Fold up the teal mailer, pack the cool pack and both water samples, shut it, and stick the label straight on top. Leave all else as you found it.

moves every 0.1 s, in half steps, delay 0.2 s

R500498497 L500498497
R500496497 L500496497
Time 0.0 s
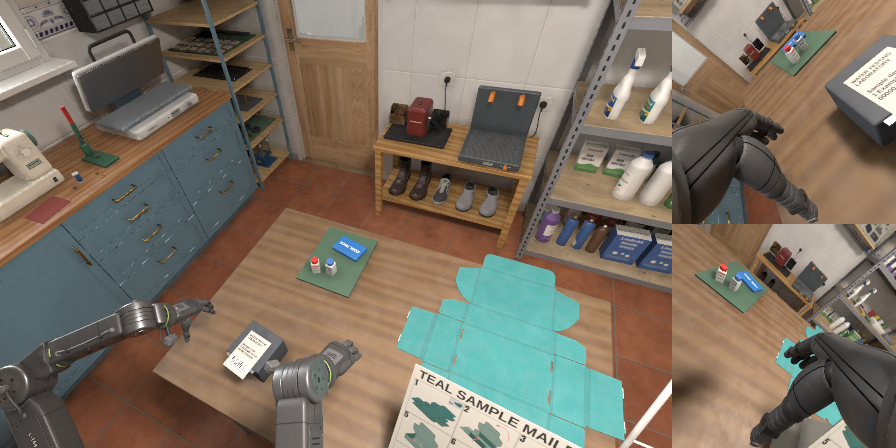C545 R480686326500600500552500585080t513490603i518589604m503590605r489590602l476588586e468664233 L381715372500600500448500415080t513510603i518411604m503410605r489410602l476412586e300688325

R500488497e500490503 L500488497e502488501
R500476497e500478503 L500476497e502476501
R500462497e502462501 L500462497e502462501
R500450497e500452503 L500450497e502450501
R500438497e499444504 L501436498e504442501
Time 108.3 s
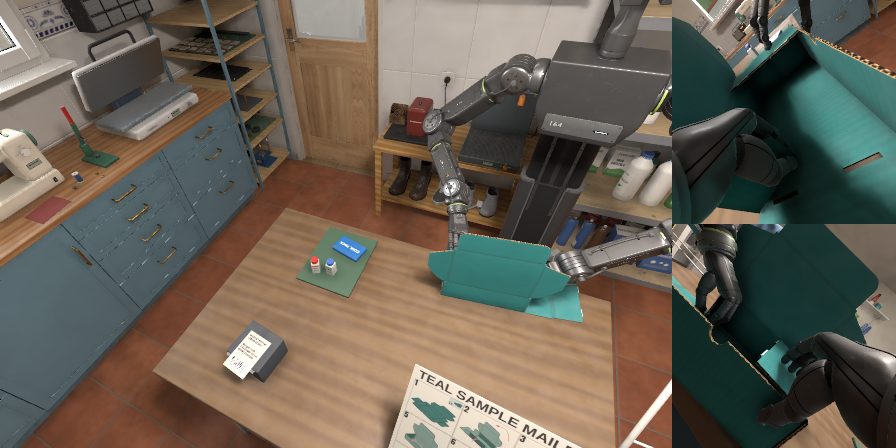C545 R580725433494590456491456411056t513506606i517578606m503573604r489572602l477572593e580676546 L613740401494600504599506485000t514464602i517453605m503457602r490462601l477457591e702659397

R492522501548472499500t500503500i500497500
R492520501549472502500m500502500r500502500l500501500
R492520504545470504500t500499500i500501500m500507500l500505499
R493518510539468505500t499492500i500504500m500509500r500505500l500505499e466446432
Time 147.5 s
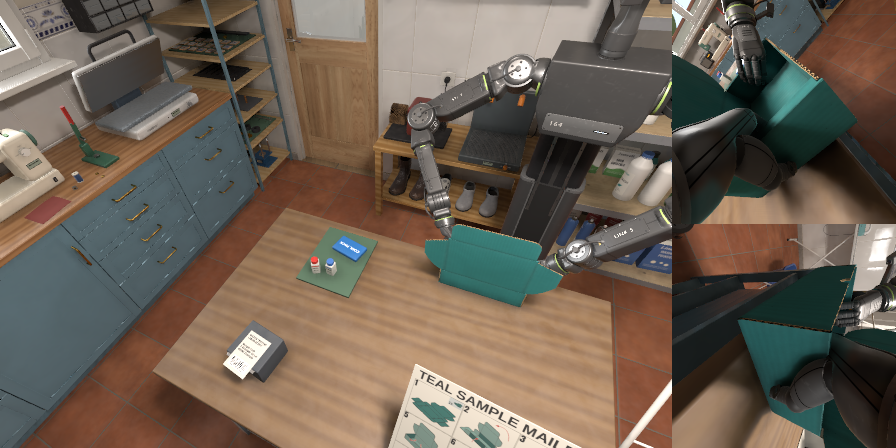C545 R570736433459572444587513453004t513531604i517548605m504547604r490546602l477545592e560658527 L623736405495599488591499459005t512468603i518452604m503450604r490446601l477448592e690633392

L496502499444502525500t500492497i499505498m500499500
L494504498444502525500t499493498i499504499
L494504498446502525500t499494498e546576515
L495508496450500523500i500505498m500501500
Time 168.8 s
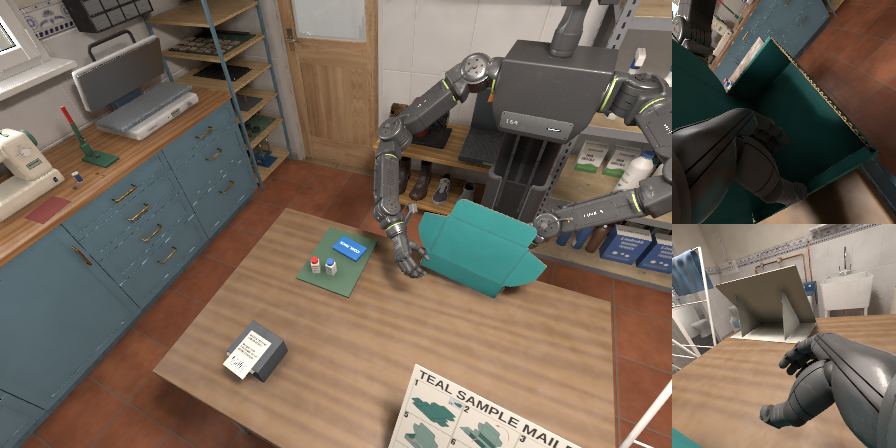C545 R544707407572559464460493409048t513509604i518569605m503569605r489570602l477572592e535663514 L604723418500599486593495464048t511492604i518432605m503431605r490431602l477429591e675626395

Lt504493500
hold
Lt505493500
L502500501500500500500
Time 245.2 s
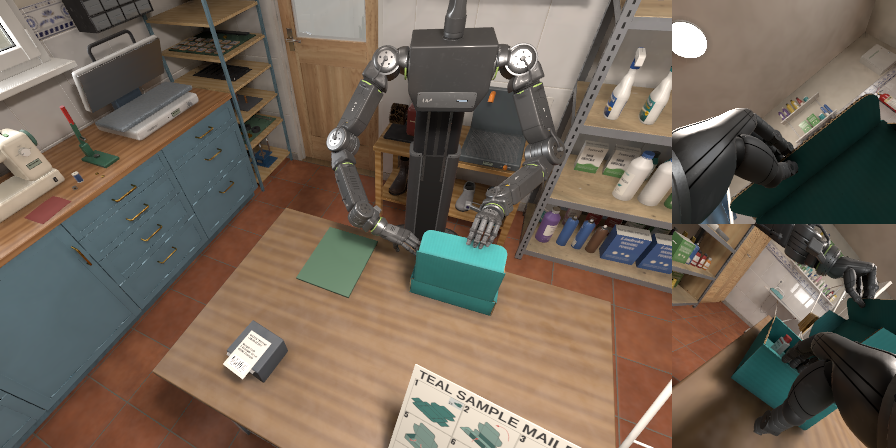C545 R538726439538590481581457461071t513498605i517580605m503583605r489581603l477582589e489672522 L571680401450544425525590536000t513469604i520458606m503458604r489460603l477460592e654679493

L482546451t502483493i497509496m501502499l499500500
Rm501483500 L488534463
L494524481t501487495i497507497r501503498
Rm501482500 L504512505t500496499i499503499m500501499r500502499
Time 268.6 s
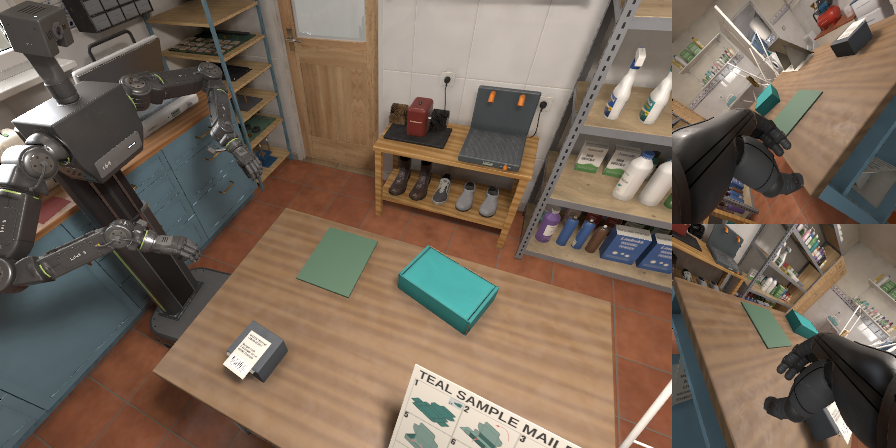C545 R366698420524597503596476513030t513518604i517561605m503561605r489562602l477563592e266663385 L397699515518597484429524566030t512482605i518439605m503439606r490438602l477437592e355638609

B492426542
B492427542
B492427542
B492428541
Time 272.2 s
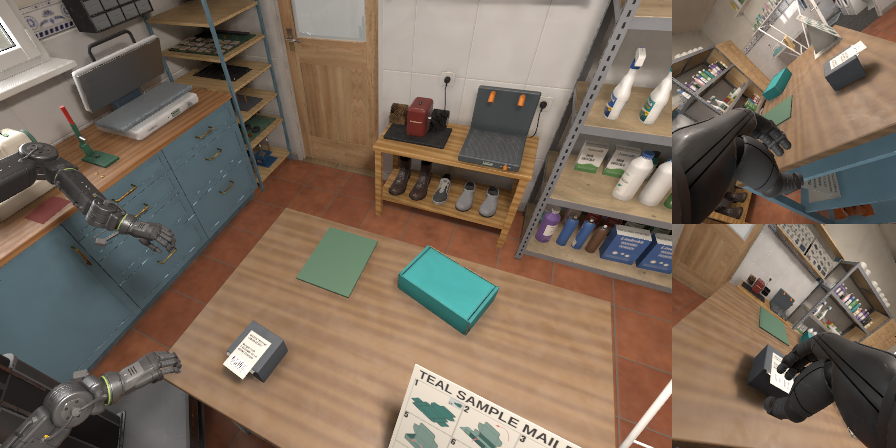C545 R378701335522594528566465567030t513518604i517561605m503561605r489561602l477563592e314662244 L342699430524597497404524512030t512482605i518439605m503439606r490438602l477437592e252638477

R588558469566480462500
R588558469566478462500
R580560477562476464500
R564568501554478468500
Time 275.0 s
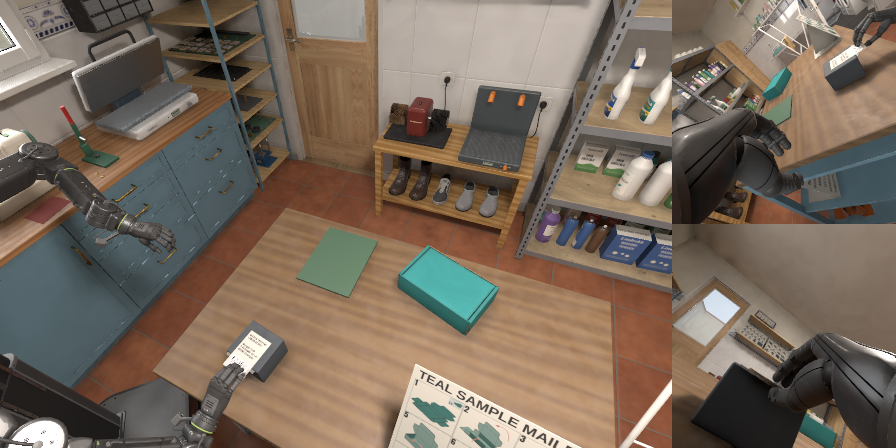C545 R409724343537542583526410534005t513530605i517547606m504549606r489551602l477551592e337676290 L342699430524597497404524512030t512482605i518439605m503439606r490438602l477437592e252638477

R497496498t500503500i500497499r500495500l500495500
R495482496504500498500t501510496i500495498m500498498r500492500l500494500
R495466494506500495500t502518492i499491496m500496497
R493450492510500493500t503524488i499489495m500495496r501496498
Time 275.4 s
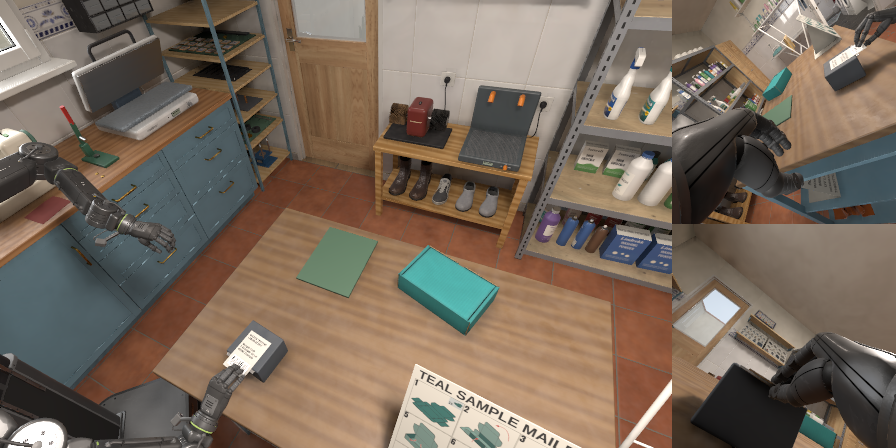C545 R409723343537541583526409533001t512531606i518543606m503546606r489545602l477544592e337676290 L342698430524597497404524512030t512482605i518439605m503439606r490438602l477437592e252638477

R491440488512500491500i499491496r501495498
R490428487512500491500t503522490i499489495m500494498
R490420490510498493500t503520491r500498499
R493412492509498494500i499486494m501493497r500499499
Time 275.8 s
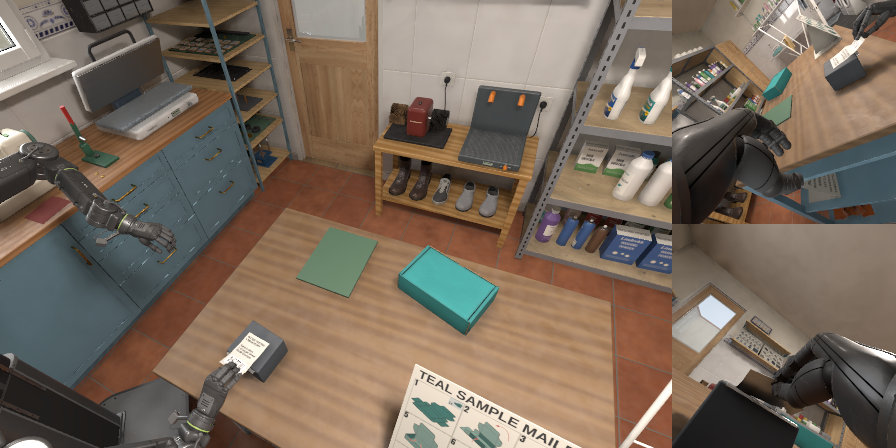C545 R409716342538536585523407529000t512536603i517543606m503545604r490540601l477540592e336675282 L342699430524597497404524512030t512482605i518439605m503439606r490438602l477437592e252638477

R494410495t503518492
R494432495505500496500
hold
hold
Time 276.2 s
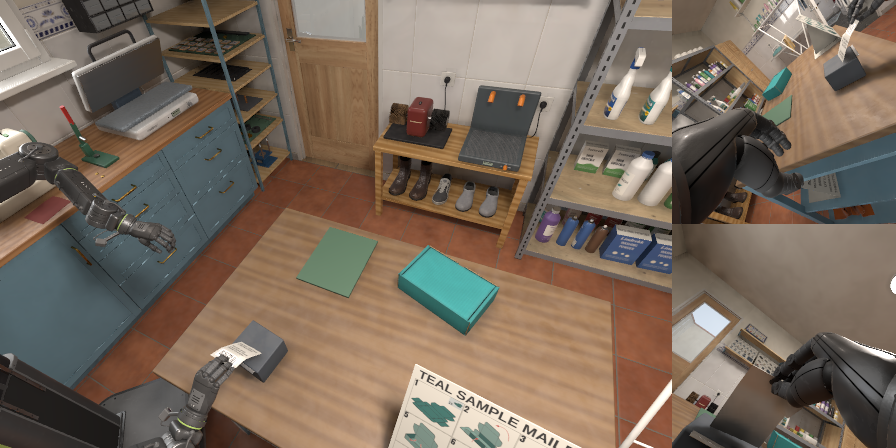C545 R408703341539532586520405525000t513536604i521542606m503545605r490538600l477540592e335671271 L342699430524597497404524512030t512482605i518439605m503439606r490438602l477437592e252638477

hold
hold
hold
R475496514501516498500t503520491m500492495
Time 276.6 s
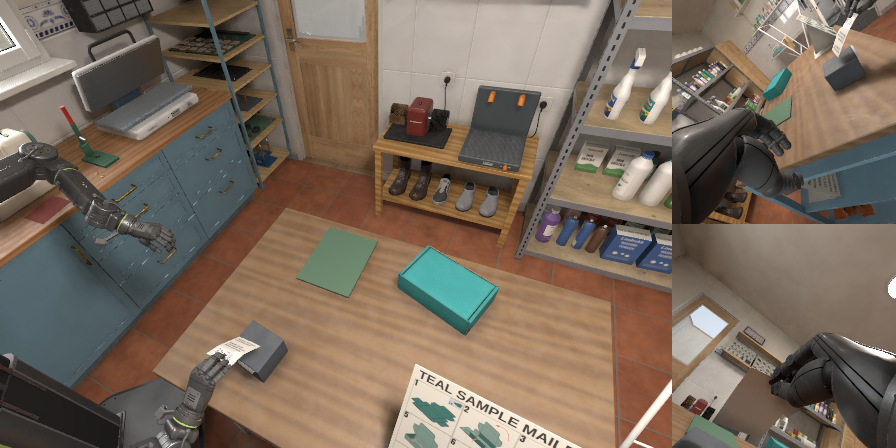C545 R408700341539530587520405524000t513535604i521541605m504545605r490538600l477540592e334669267 L342698430524597497404524512030t512482605i518439605m503439606r490438602l477437592e252638477

R450494530502532497500
R426492542502546497500
R417492547502552497500
R414492548502554497500t504520491i495487494
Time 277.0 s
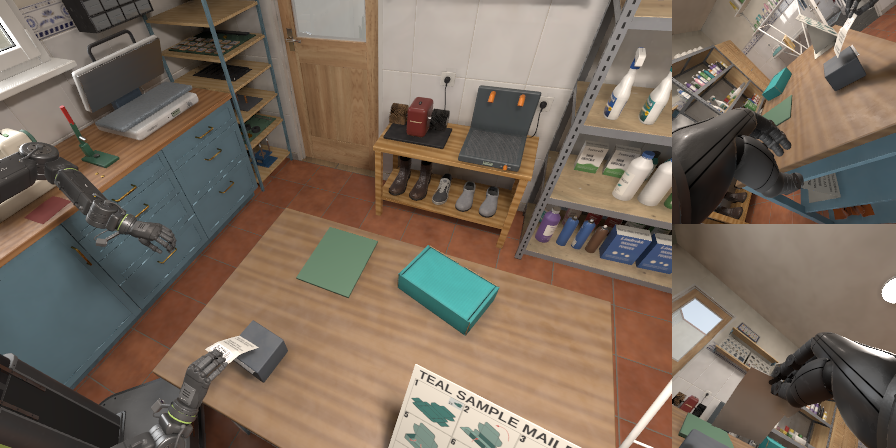C545 R404700343548529583521405522000t513535604i521541605m503544605r490538600l477540592e331671265 L342699430524597497404524512030t512482605i518439605m503439606r490438602l477437592e252638477

R417492547502556497500e377586533
R419492547501556496500
R419492547501556496500
R419492547501556496500
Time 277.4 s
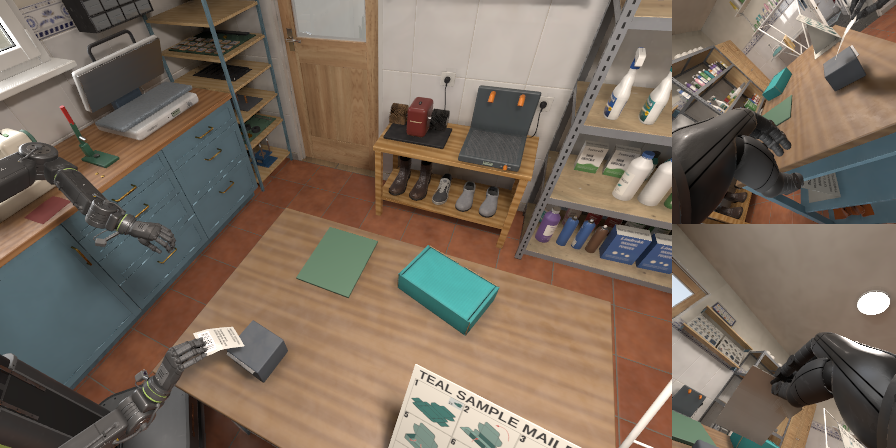C545 R392699351570527566525404514000t513535604i518543606m502544604r490538600l477540592e314682265 L342698430524597497404524512030t512482605i518439605m503439606r490438602l477437592e252638477

R419492547502558497500
R421492545502558497500
R422492547501558498500
R424492548500556497500
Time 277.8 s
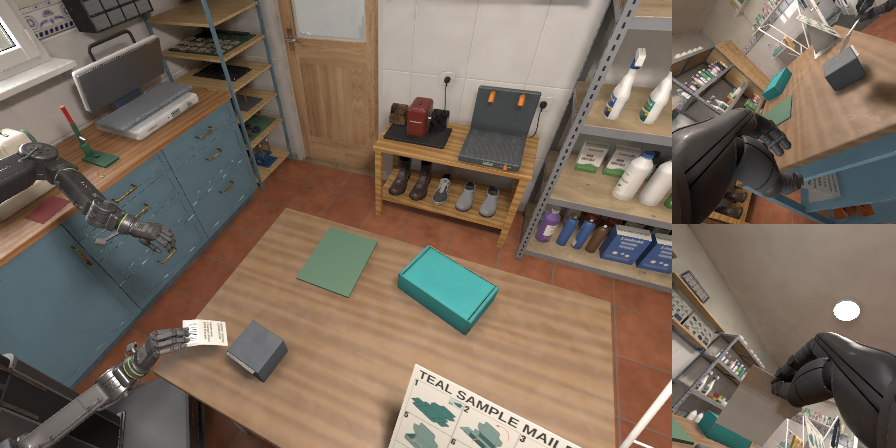C545 R381697358587525543526404505000t513535604i518543606m502544604r490538600l477540592e293694278 L342698430524597497404524512030t512482605i518439605m503439606r490438602l477437592e252638477

R427494547500554497500e426502615
R446494535500540497500e457498580
R468496519
hold
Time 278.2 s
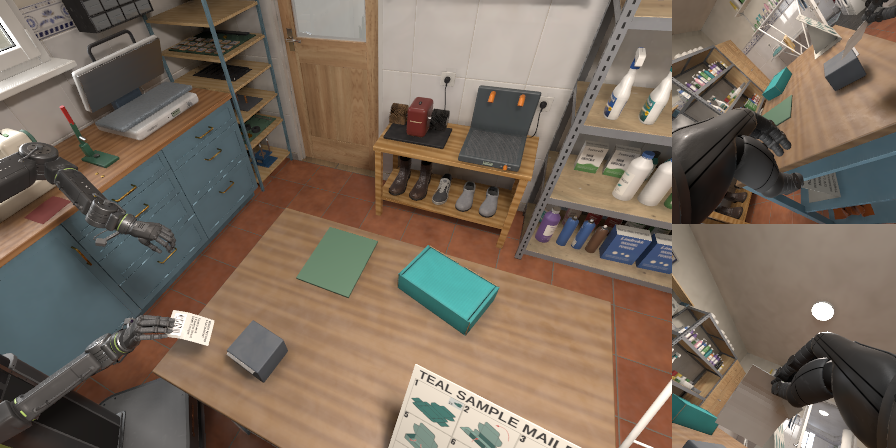C545 R369696365596524515525403498000t513535604i518543606m502544604r490538600l477540592e276698298 L342699430524597497404524512030t512482605i518439605m503439606r490438602l477437592e252638477

hold
R497498498
hold
hold
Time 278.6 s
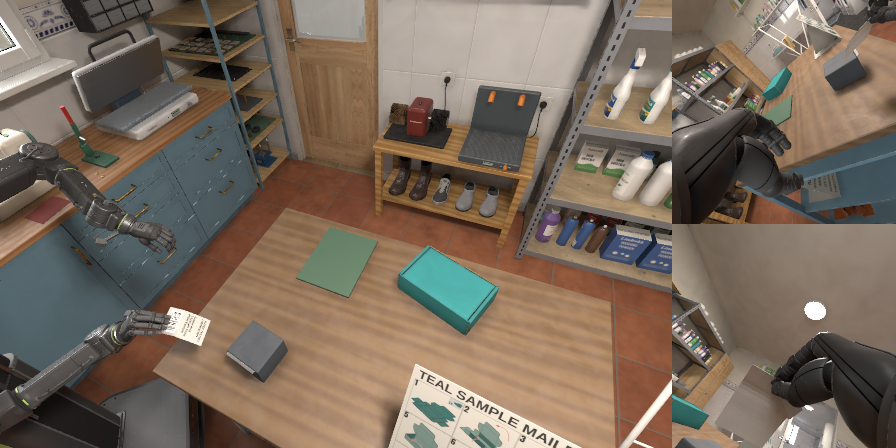C545 R367696366597524508524403496000t513536604i518543606m502544604r490538600l477540592e274698304 L342699430524597497404524512030t512482605i518439605m503439606r490438602l477437592e252638477

B500501499
B501504498
B501508496
Rt504519492i498485493m502492496 B502511494
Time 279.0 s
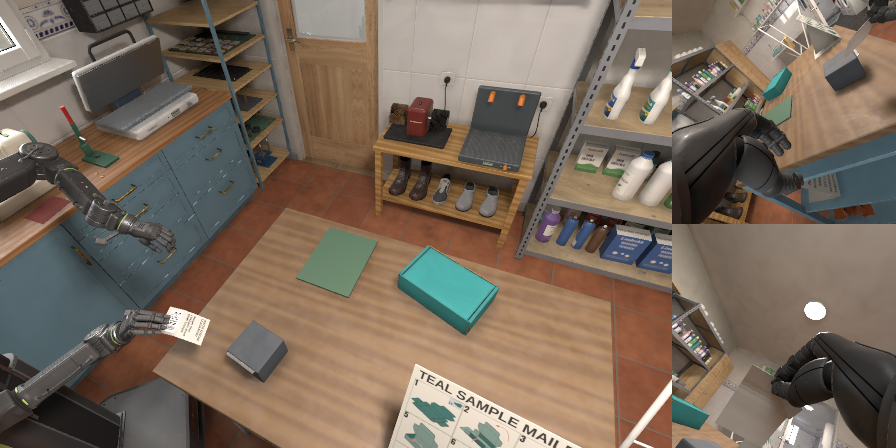C545 R367696367597524508524403496000t513536604i518543606m502544604r490538600l477540592e273698304 L342699430524597497404524512030t512482605i518439605m503439606r490438602l477437592e252638477

B502514492
B503517490
B503520488
B504523487
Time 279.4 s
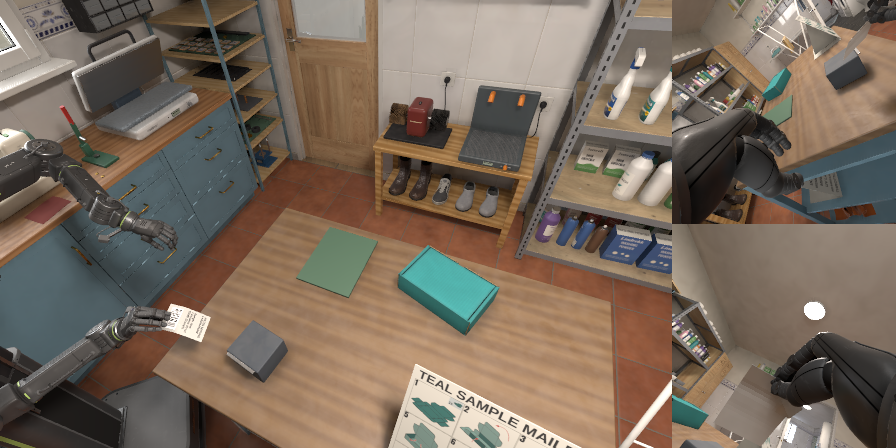C545 R366696369597524507524403496000t513535604i519542606m505544605r490538600l477540592e272698308 L343699433524597497404524514030t512482605i518439605m503439606r490438602l477437592e253638481

B505526485
B506529483
B506532481
B506535480
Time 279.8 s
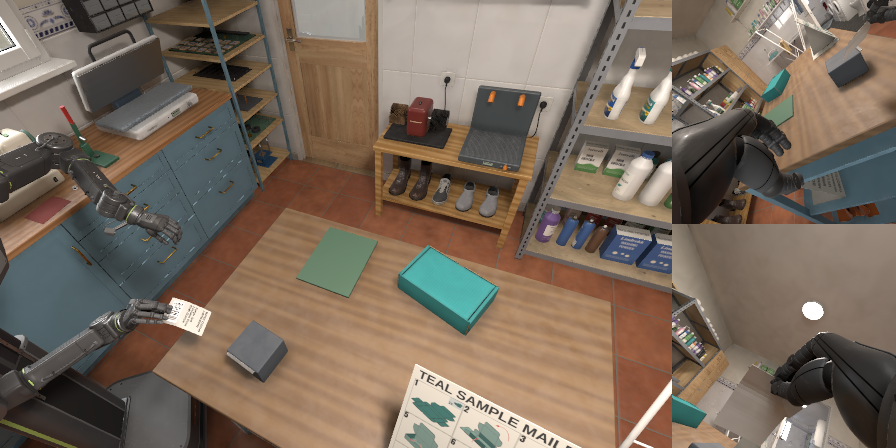C545 R366696375597524503524403495000t513535604i519543606m505544605r490538600l477540592e269698316 L345698440524597496405524518030t512482605i518439605m503439606r490438602l477437592e257638491

B506538478
B507540477
B508543476
B509545474
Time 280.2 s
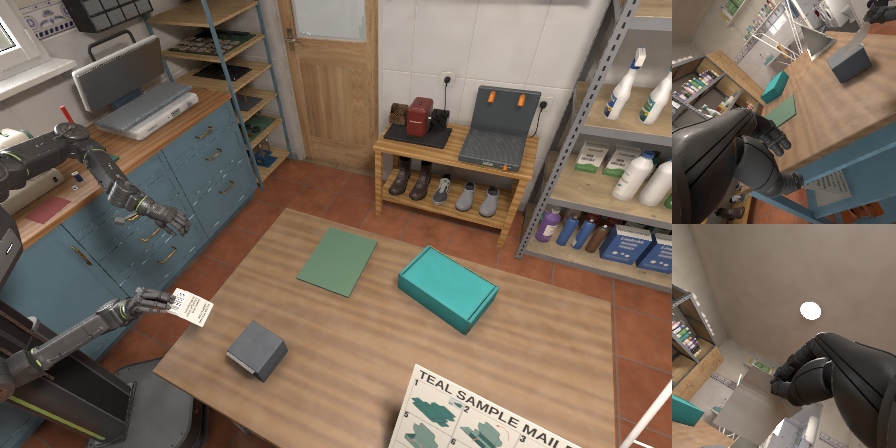C545 R365696383597524497523403493000t513535604i519543606m505544605r490538600l477540592e266698330 L349698449524597494406524523030t512482605i518439605m503439606r490438602l477437592e264638505

B509548472
B509550471
B510552470
B510554469
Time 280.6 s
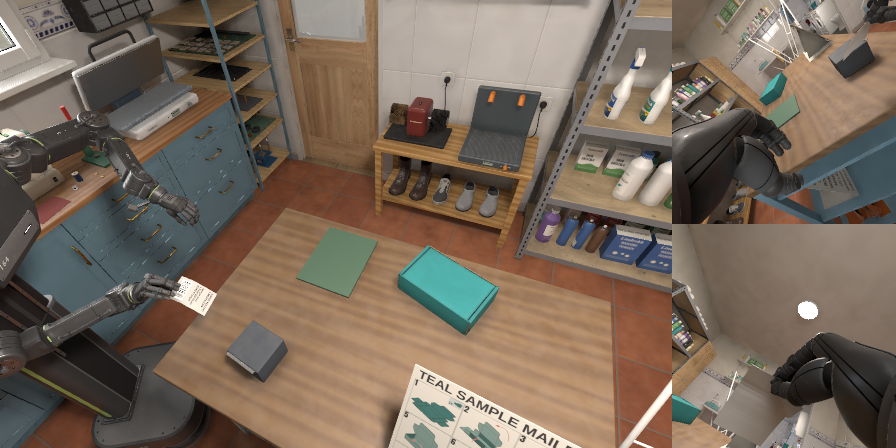C545 R366696393597524489523403491000t513535604i519543606m505544605r490538600l477540592e262698348 L354699461523597493408524531030t512482605i518439605m503439606r490438602l477437592e274638522

B511556468
B511558466
B512559465
B512561465
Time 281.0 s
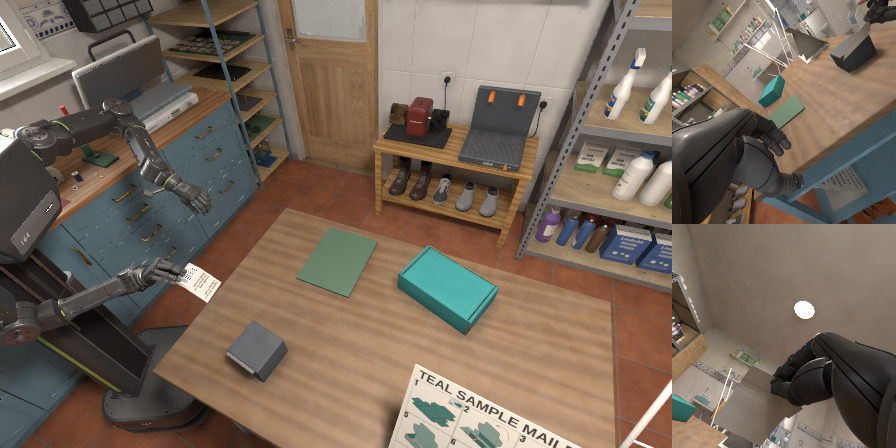C545 R367696406595524480522403489000t513535604i519543606m505544605r490538600l477540592e260698370 L361698474522597490411524539030t512482605i518439605m503439606r490438602l477437592e287638542

B512562464
B512564463
B513565462
Rt504519492 B513566462
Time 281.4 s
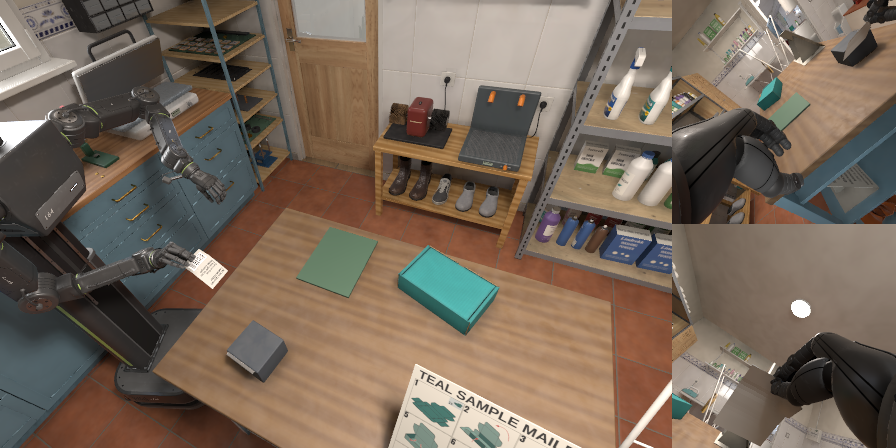C545 R370696420593524470521403487000t513535604i519543606m505544605r490538600l477540592e259698394 L371699488521597488416524548030t512482605i518439605m503439606r490438602l477437592e304638563

B513567461
B513568461
R498500499501500498500 B513568461
B514568460
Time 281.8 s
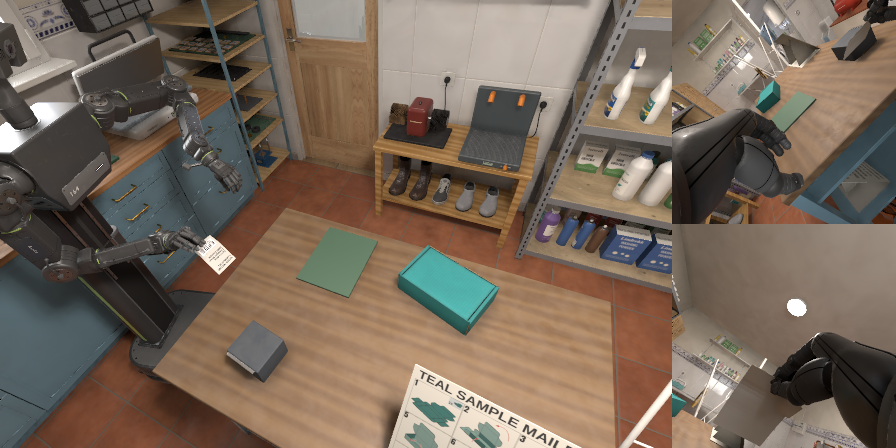C545 R374696434589524460519403485000t514536604i519543606m505544605r490538600l477540592e261698421 L384699502520597486422524557030t512482605i518439605m503439606r490438602l477437592e325638584

B514569460
B514569460
B513569460
R497498498 B514569460
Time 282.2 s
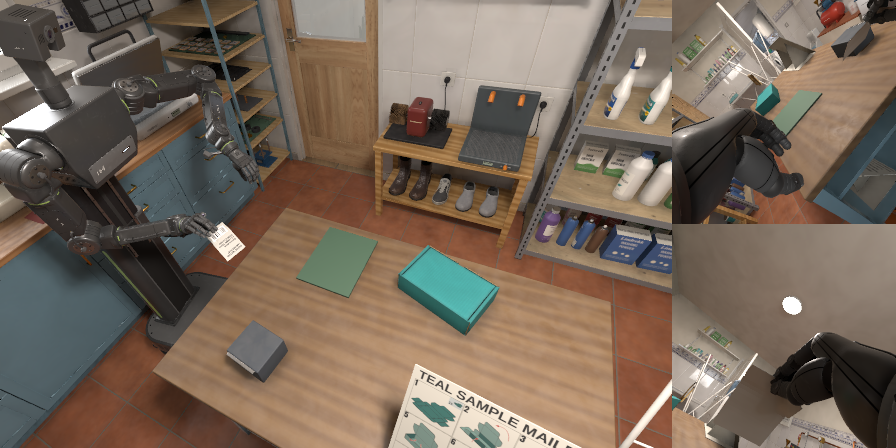C545 R381696449584523450517403482000t514536604i519543606m505544605r490538600l477540592e267698449 L398699515518597484429524566030t512482605i518439605m503439606r490438602l477437592e349638603

B514569460
B514568461
B513568461
B513567461
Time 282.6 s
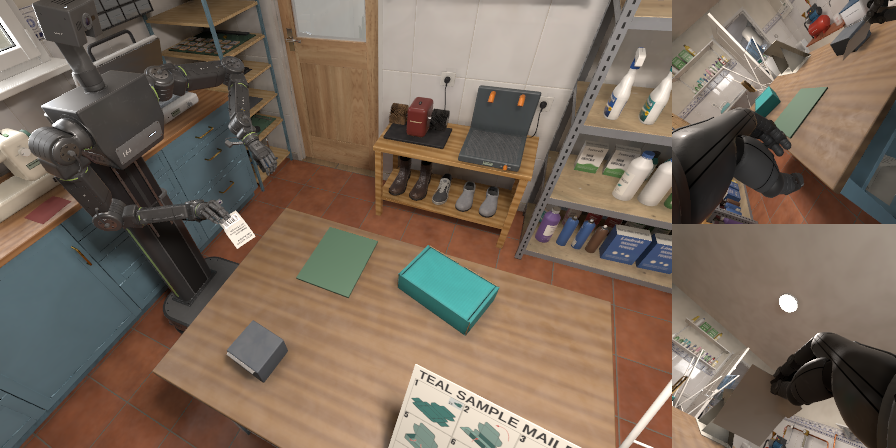C545 R389696462577523441514403481000t514536604i519543606m505544605r490538600l477540592e276698476 L414698526516597482437524574030t512482605i518439605m503439606r490438602l477437592e376638619

Rt505518491 B513566461
B513565462
B512564463
B512562464
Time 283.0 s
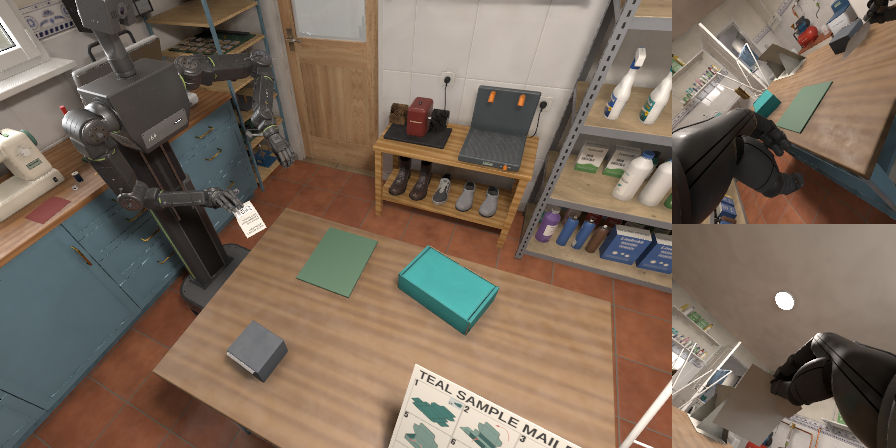C545 R398696474570523432512403479000t514536604i519543606m505544605r490538600l477540592e288698500 L430699535514597480446524581030t512482605i518439605m503439606r490438602l477437592e403638632

B512561465
B512560466
B511558466
B510556467
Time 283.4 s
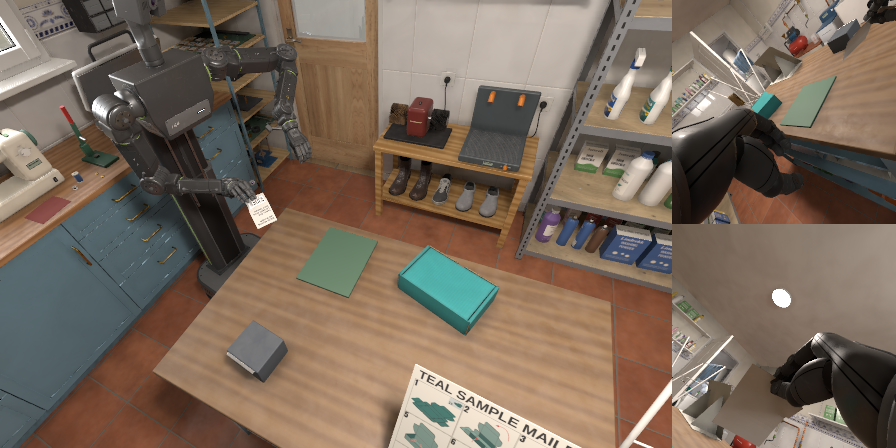C545 R408696484562523426510403478000t514535604i519543606m505544605r490538600l477540592e301698522 L446699541511597479455524586030t512482605i518439605m503439606r490438602l477437592e430638641

B510554469
B510552470
B510550471
B509548472
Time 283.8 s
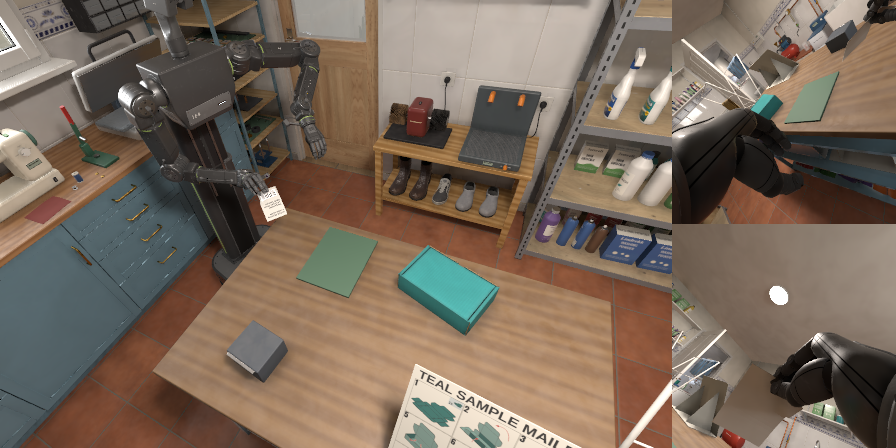C545 R417696493555523420508403477000t514535604i519543606m505544605r490538600l477540592e315698541 L461698546509597478463524590030t512482605i518439605m503439606r490438602l477437592e454638647

B508546474
B508543475
B507540477
B507538478
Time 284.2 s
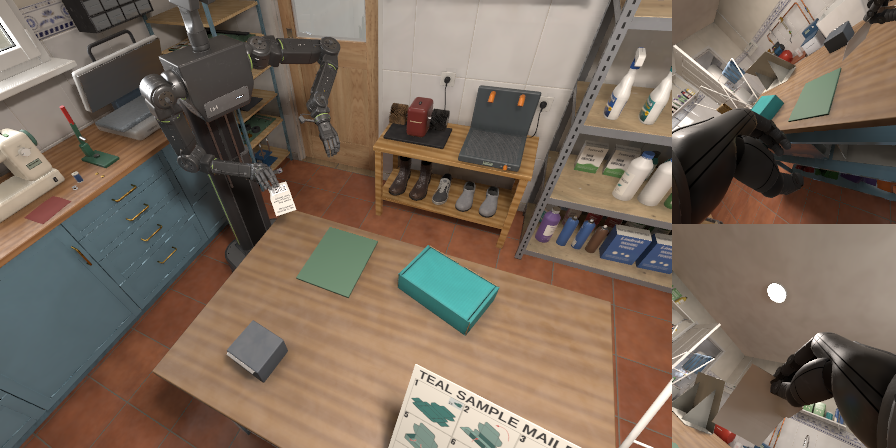C545 R426696499549523416506403476000t514535604i519543606m505544605r490538600l477540592e328698556 L474699548507597477470524592030t512482605i518439605m503439606r490438602l477437592e476638649

B506535480
B506532481
B505529483
B505527485
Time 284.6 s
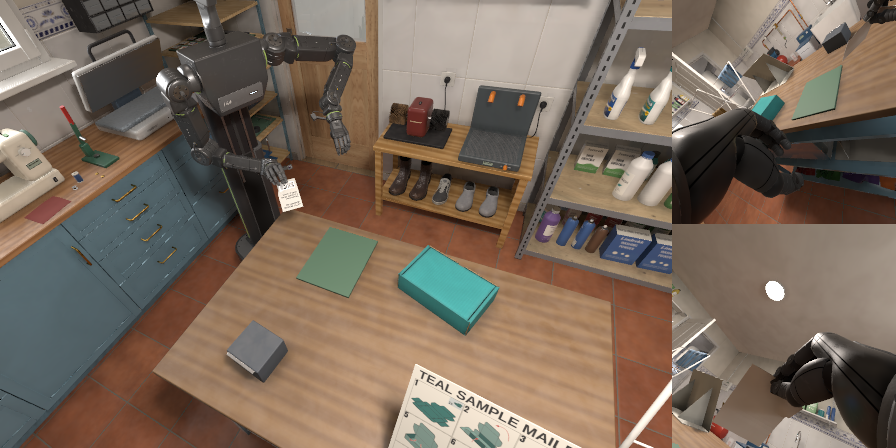C545 R433696504543523413504403476000t514535604i519543606m505544605r490538600l477540592e340698567 L484699550506597477476524594030t512482605i518439605m503439606r490438602l477437592e493638650

B504524487
B504521488
B503517490
B502514492
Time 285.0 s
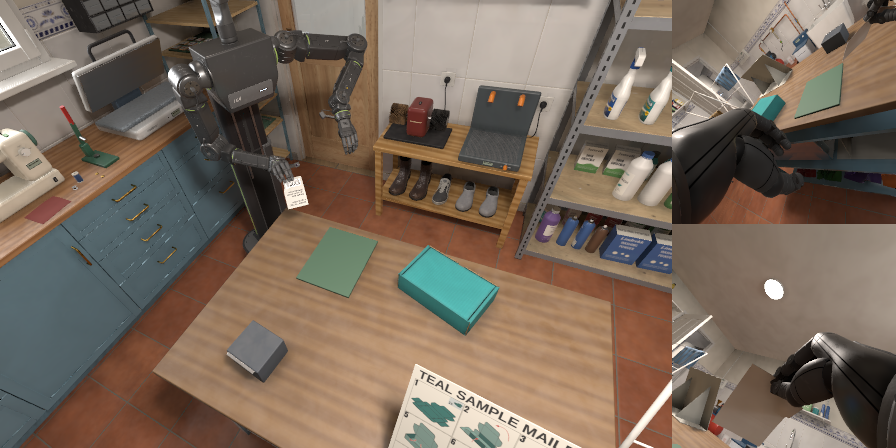C545 R439696506539523411503403476000t514535604i519543606m505544605r490538600l477540592e348698574 L491699550505597476480524595030t512482605i518439605m503439606r490438602l477437592e505638651

B502511493
B501508495
Rt504518492m499491495 B501504497
B500502499
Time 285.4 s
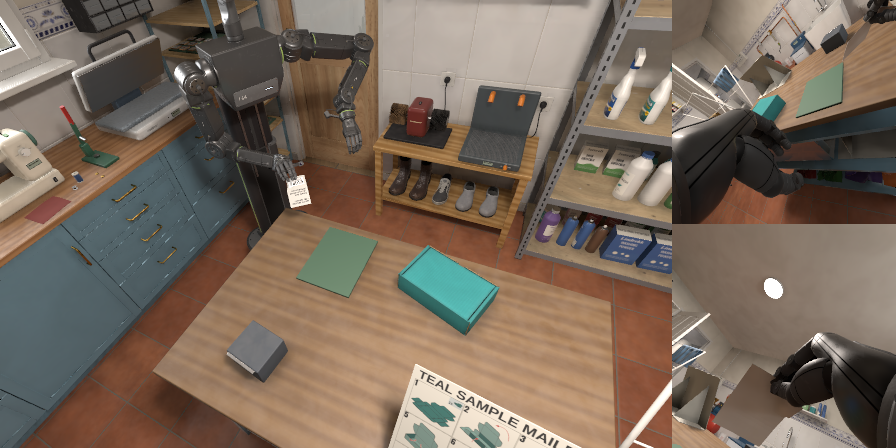C545 R441696508537523410503403476000t514535604i519543606m505544605r490538600l477540592e353698577 L495698550504597476482524595030t512482605i518439605m503439606r490438602l477437592e512638650

B501503499
B503506497
B506510494
B508514491
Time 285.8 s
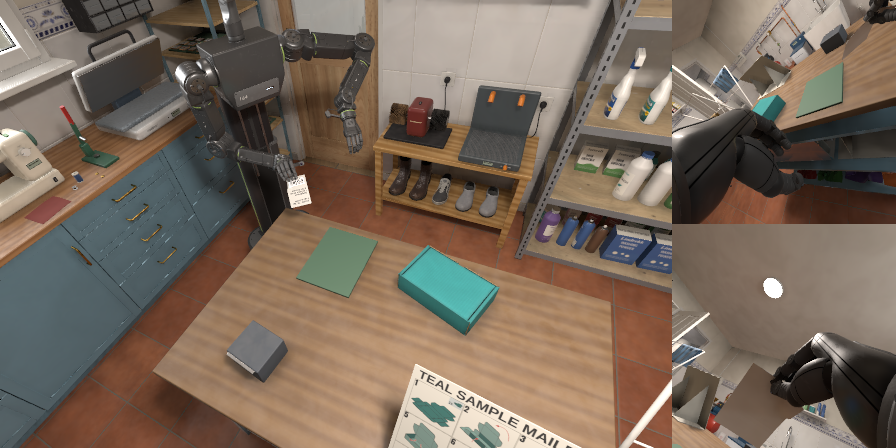C545 R442696508537523410503403476000t514535604i519543606m502543604r490538600l477540592e354698578 L495698550505597476483524596030t512482605i518439605m503439606r490438602l477437592e514638650

B509518489
Rm502491494 B511522487
B514526485
B516530482
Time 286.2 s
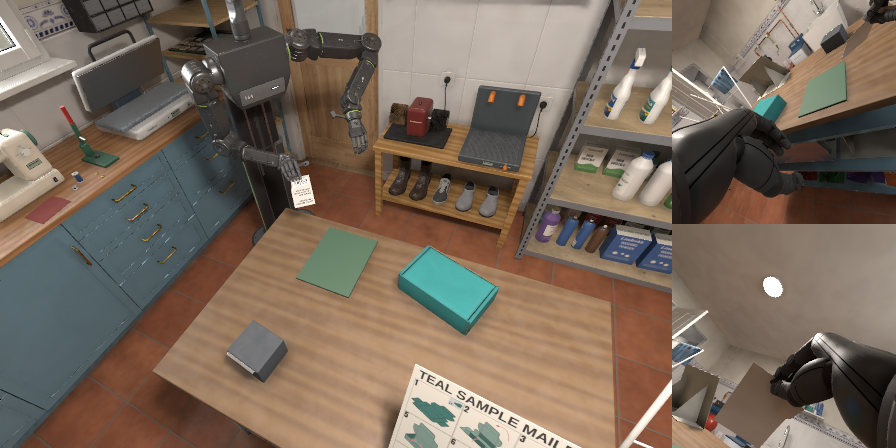C545 R446696507534523409502403476000t514535604i519543606m502543604r490538600l477540592e360698580 L501699548504597476485524596030t512482605i518439605m503439606r490438602l477437592e521638648

Ri497484493m501492495 B518533480
B519536478
B521540476
Rm500493496 B523543474
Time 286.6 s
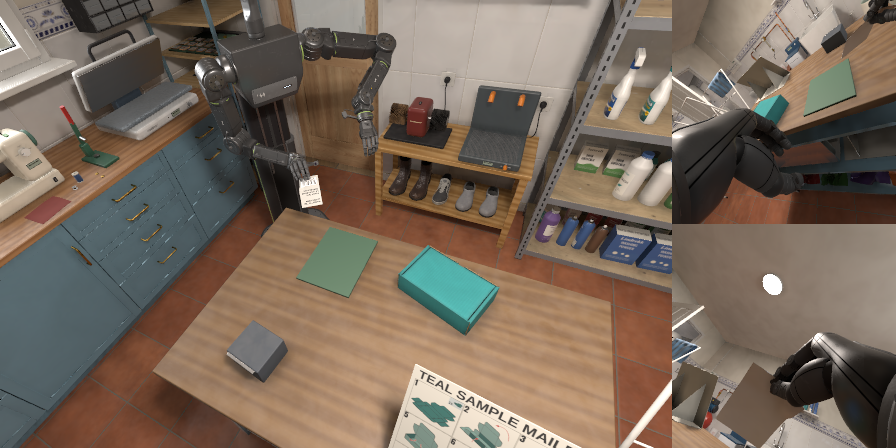C545 R455696506529523407501403476000t514535604i519542606m504542604r490538600l477540592e372698583 L512698544503597476491524597030t512482605i518439605m503439606r490438602l477437592e536638643

B525546472
B527548471
B528551469
B529554467
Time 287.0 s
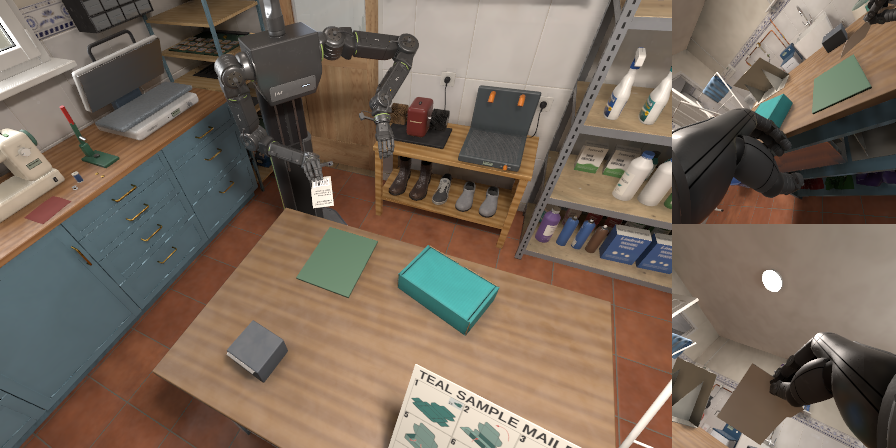C545 R467696504522523405499403476000t514535604i519542606m505542604r490538600l477540592e390698587 L527698537501597476498524597030t512482605i518439605m503439606r490438602l477437592e558638634

B531556466
B532558465
B533560463
B534562462
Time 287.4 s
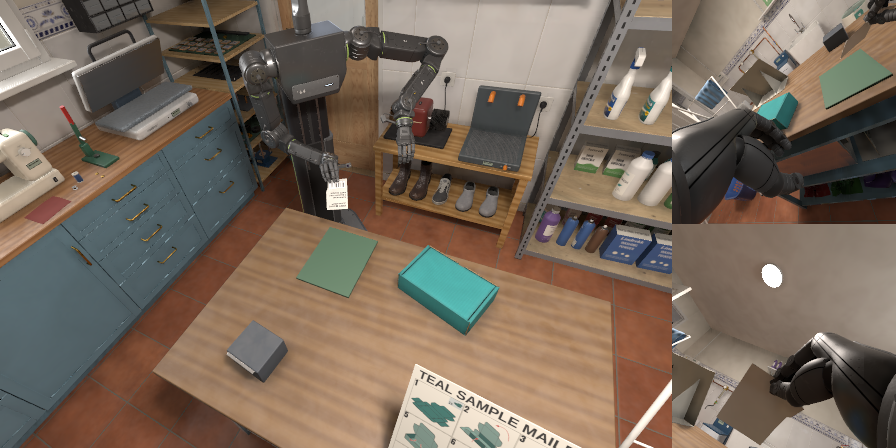C545 R482696499513523404497403476000t514535604i519542606m505542604r490538600l477540592e413698589 L545698526498597476508524597030t512482605i518439605m503439606r490438602l477437592e585638620

B535563462
B536565461
B537566460
B537566460
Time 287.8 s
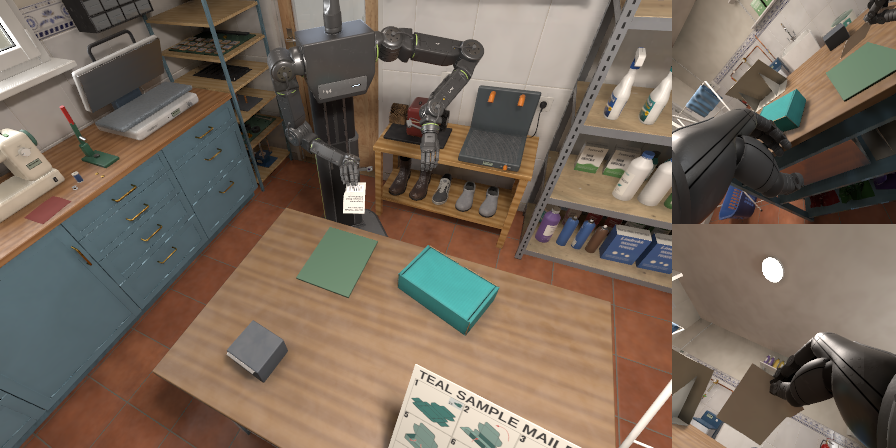C545 R499696492502523403494403477000t514535604i519542606m505542604r490538600l477540592e439698589 L564699512496597476518524595030t512482605i518439605m503439606r490438602l477437592e614638602

B537566459
B538567459
B538567459
B537567459
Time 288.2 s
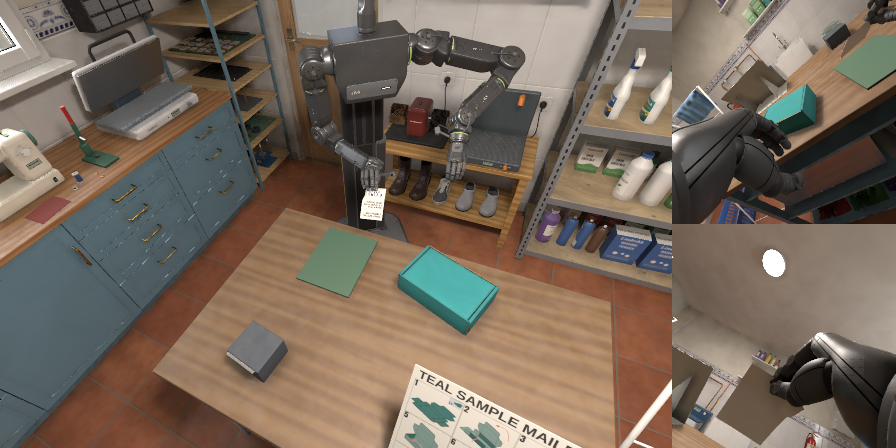C545 R516696483491523403491403477000t514535604i519542606m505542604r490538600l477540592e468698586 L583699495493597477529524592030t512482605i518439605m503439606r490438602l477437592e642638578

B537567459
B537567460
Rt503519492m499494497 B536565461
B536564461
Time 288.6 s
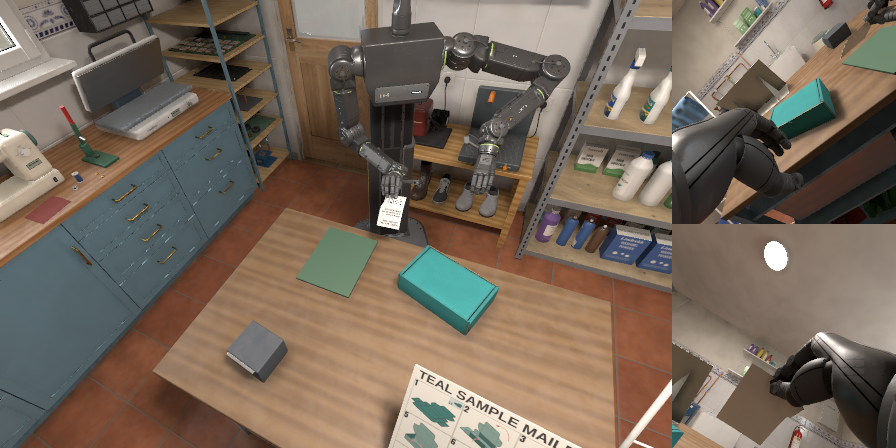C545 R532696471479523405489403479000t514535604i519542606m505542604r490538600l477540592e496698580 L600699475490597478540524588030t512482605i518439605m503439606r490438602l477437592e669638550

B535563461
B534562462
Ri497485493m500493495 B533560464
B532558465
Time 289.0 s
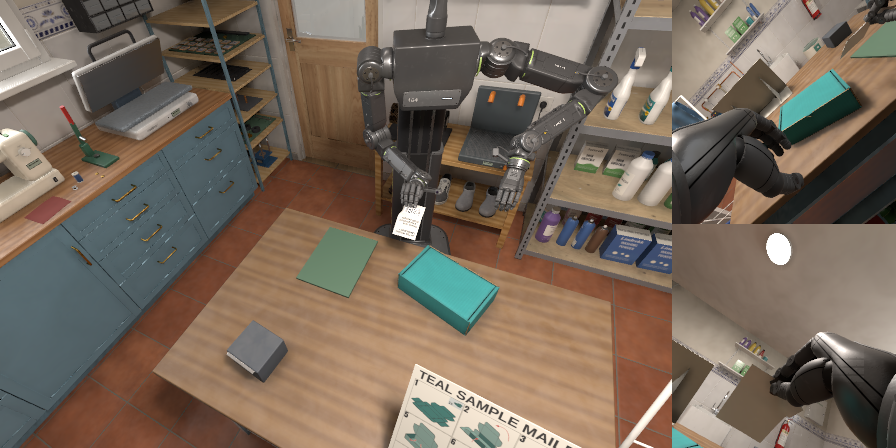C545 R545696458468523408486403480000t514534604i519542605m504543604r490538600l477540592e523698570 L613699455488597479550524583030t512482605i518439605m503439606r490438602l477437592e691638521

B531556466
B529553467
B528551469
B526548471
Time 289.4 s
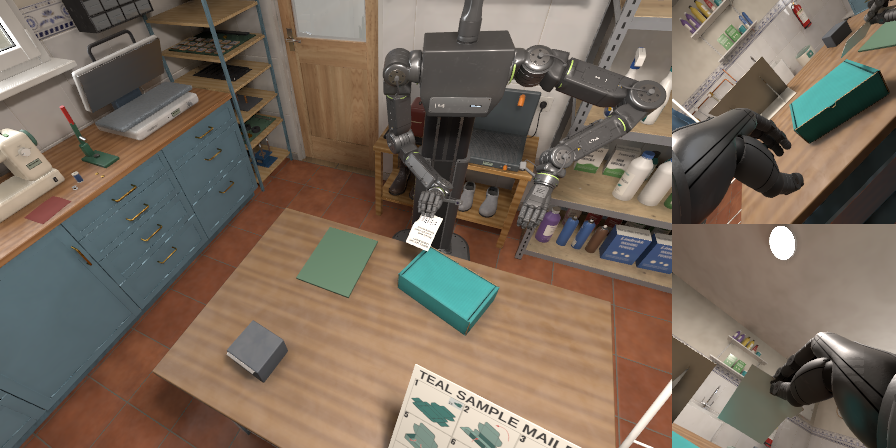C545 R556696446459523412484403482000t514534604i518542605m505543604r490538600l477540592e546698559 L624699435485597481558524578030t512482605i518439605m503439606r490438602l477437592e708638493

B525546473
B523542474
B521539476
B519536478
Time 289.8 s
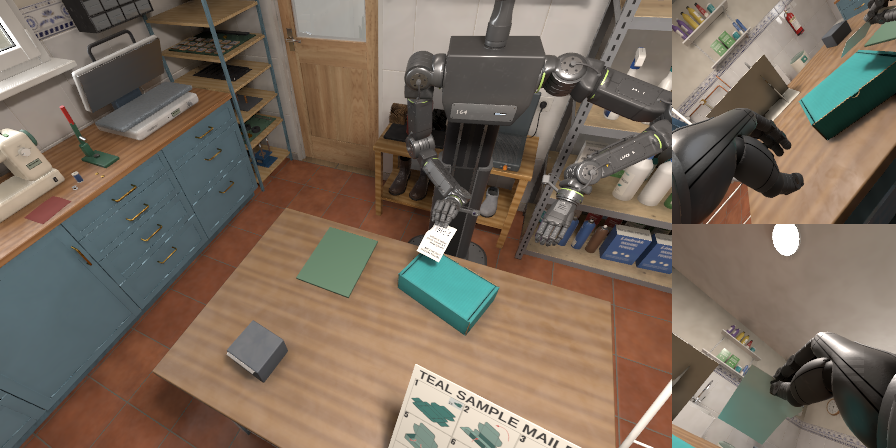C545 R564696434452523416483403483000t514534604i518542605m505543604r490538600l477540592e564698548 L631699418484597482565524572030t512482605i518439605m503439606r490438602l477437592e719638468

B518533481
Ri498486493m499494497 B516529483
B513525485
B511522487
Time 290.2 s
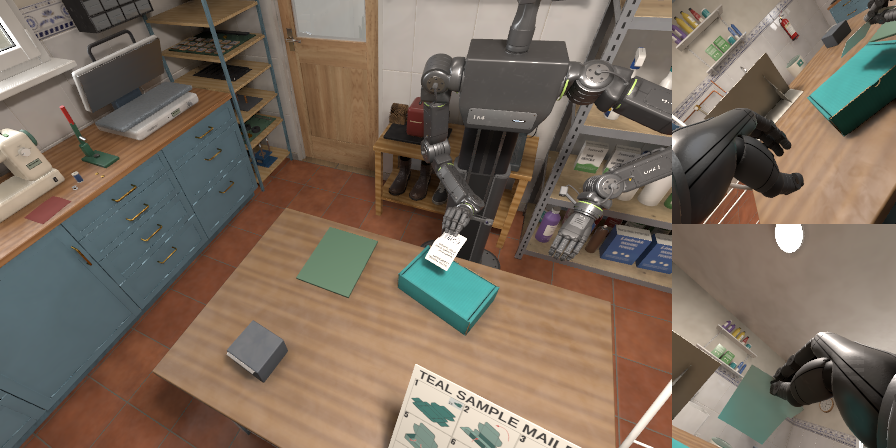C545 R569696426447523419482403484000t514535604i518542605m505543604r490538600l477540592e577698539 L635699406483597483569524568030t512482605i518439605m503439606r490438602l477437592e727638449

Rm500493496 B509518489
B507514491
B505510494
Rm502492495 B503506497
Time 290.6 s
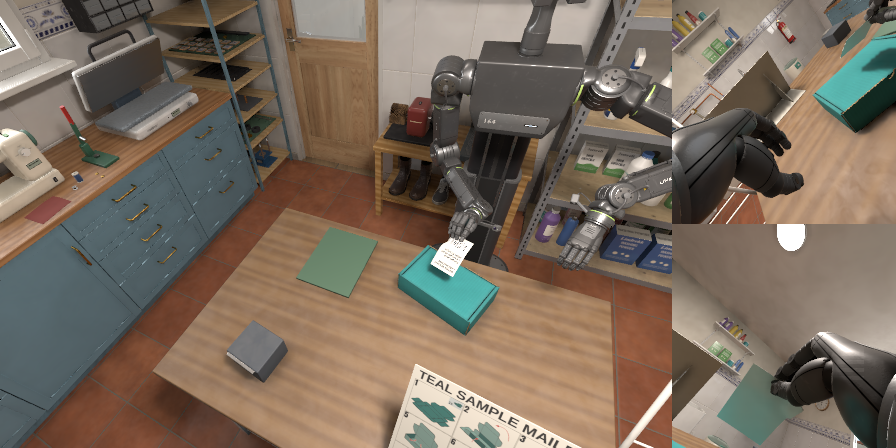C545 R572696421444523421481403485000t513535604i517543606m503543604r490538600l477540592e584698533 L637699398482597484571524566030t512482605i518439605m503439606r490438602l477437592e731638437

hold
hold
R481516496m500493496 L454506495502518494500t500498500m500502500l500501500
R466532485 L410514487503536490500t500494500i500504501m500506500r500505500l500505500
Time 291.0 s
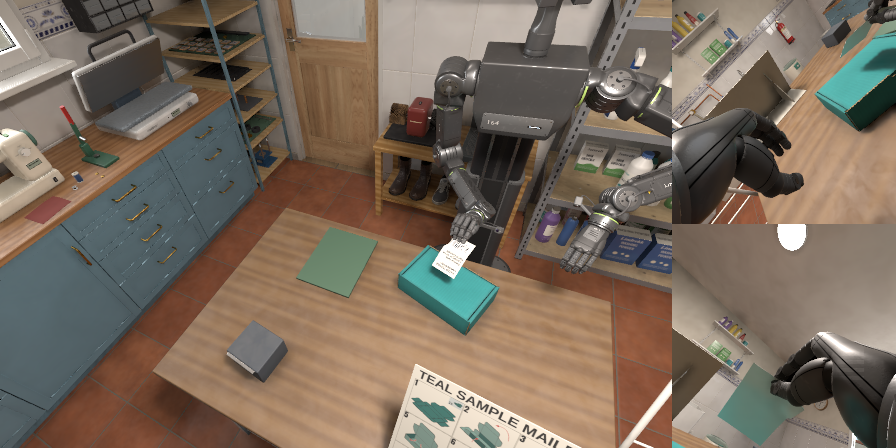C545 R573696419443523421481403485000t514535604i517543606m505543604r490538600l477540592e586698531 L637699396482597484572524565030t512482605i518439605m503439606r490438602l477437592e732638434

R451546475500498500500 L371520478504552485500
R446550472 L354522475503560482500t500495500i500505500m500506500l500505500
R456538482 L348520476504562481500t500496500i500507500m500506500r500504500l500505500e352484401
L348518478503562482500t500496500i500507500m500506500r500504500l500505500e339470408
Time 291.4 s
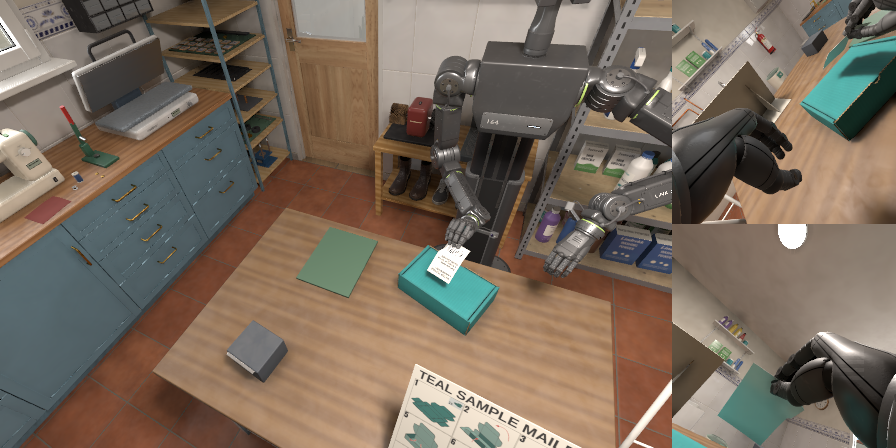C545 R568701417443523421481403485000t514535604i517543606m504543604r490538600l477540592e584698529 L625701394485598489584519551021t512477605i518443606m503445606r490442602l477441592e723641427

L350516480503562482500t500496500i500506500m500506500r500504500l500505500
L350516477502560481500t500495500i500507500m500506500r500504500l500505500
L349516474502560481500t500495500i500507500m500506500r500504500l500505500
L348518473502560484500t500495500i500507500m500506500r500504500l500505500
